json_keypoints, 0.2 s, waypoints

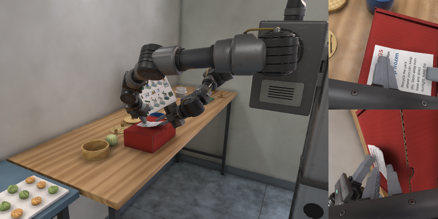R 565 -9 111, 85 0 -52, -52 0 -85, 14. L 653 -11 101, 0 -58 -81, -100 0 0, 0. Base. Camera 8 998 549, 44 -84 -31, -88 -47 2
{"right": {"points": [462.9, -8.7, 173.2, 574.2, -8.9, 125.2, 556.5, -8.9, 96.2]}, "left": {"points": [653.6, 59.1, 198.3, 643.5, -10.8, 100.8, 663.5, -10.8, 100.8]}, "base": [0.0, 0.0, 0.000]}

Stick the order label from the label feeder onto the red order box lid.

{"right": {"points": [464.3, -8.8, 173.1, 575.4, -9.2, 124.8, 557.6, -9.1, 95.8]}, "left": {"points": [654.1, 58.1, 190.8, 643.6, -11.0, 92.8, 663.6, -11.1, 92.7]}}
